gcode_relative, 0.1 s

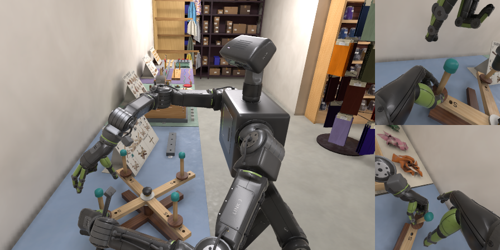R 551 158 266, 0 0 -100, 85 52 0, 96, tips 15 -13 123, 24 106 124, 6 105 125, -10 40 66, -21 39 60. L 550 165 135, -15 -76 -63, -98 20 -1, 8, tips 15 -31 124, 15 -63 125, 6 -43 73, -9 -41 65, -21 -39 58. Base. Camera 288 811 772, -4 -91 -42, -100 4 1

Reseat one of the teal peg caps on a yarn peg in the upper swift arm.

T1 G91 G1 X0.9 Y0.4 Z-0.3 A0.0 B0.0 C0.0 S88.0
T1 M100 (thumb) 0.2 11.8 1.4
T1 M100 (index) -0.3 -14.8 1.3
T1 M100 (middle) -0.1 -13.4 0.0
T2 G91 G1 X0.0 Y0.0 Z0.0 A0.0 B0.0 C0.0 S7.8
